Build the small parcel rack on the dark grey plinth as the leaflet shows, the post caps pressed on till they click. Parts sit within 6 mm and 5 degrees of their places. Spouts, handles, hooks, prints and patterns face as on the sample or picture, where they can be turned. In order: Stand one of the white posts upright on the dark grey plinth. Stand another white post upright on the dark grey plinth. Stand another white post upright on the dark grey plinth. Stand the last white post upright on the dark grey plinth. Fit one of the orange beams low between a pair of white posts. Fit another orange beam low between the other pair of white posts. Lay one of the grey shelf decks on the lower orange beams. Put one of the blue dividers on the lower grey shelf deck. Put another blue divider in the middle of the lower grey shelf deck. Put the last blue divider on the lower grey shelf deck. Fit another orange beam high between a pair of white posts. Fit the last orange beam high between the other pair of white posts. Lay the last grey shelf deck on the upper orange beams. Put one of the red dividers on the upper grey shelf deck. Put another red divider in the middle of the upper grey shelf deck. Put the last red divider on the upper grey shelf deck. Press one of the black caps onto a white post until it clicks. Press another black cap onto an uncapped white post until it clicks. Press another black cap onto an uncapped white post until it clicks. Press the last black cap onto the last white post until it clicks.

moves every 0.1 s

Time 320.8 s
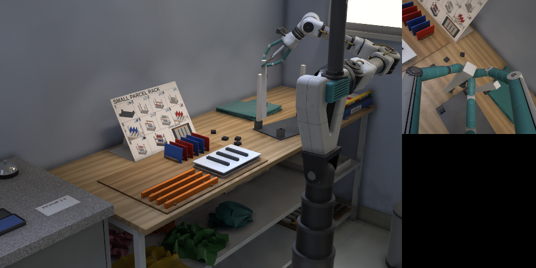C520 R573633860435572526537500593011t500481698i503508695m496508697e692614796

R537502493501524502500
R537503493501524502500
R537506494501523501500
R535509494501523501500
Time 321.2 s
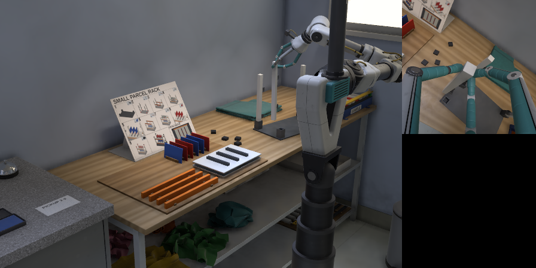C520 R586634860443570544561500579011t500481698i503508695m496508697e700621788

R530513495501520501500e518515477
R524517495501516501500e514514480
R515519497
R507518498500505500500
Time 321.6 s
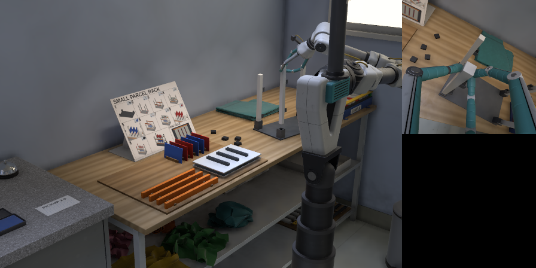C520 R595639860452569554575500566011t500481698i503508695m496508697e705625782

R502512498
hold
hold
R500499498
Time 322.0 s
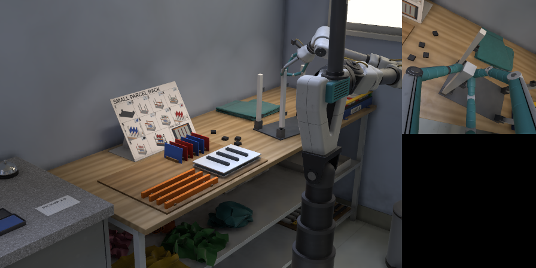C520 R596643860453569556577500564011t500481698i503508695m496508697e706625780

hold
hold
hold
hold
